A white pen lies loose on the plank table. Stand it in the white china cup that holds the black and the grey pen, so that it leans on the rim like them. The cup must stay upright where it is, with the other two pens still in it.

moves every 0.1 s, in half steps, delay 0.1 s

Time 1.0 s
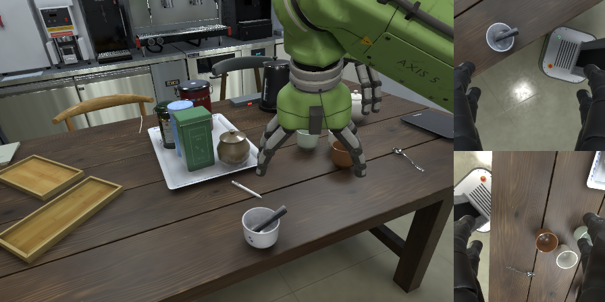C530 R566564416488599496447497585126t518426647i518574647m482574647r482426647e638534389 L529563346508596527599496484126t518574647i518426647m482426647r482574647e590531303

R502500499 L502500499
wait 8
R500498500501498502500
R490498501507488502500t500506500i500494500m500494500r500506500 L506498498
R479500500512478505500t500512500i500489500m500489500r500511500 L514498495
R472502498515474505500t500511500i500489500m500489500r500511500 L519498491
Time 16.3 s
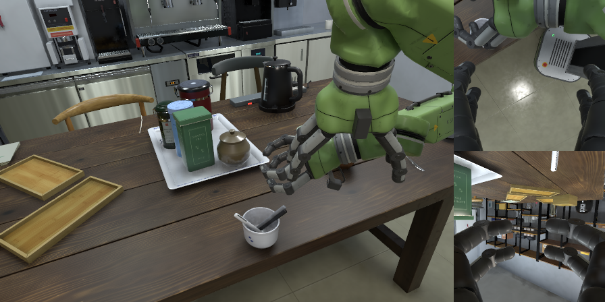C530 R514584375410536522479507403035t518474631i518526631m482526631r482474631e637553400 L540562341508596527599496484126t518574647i518426647m482426647r482574647e602532298

done
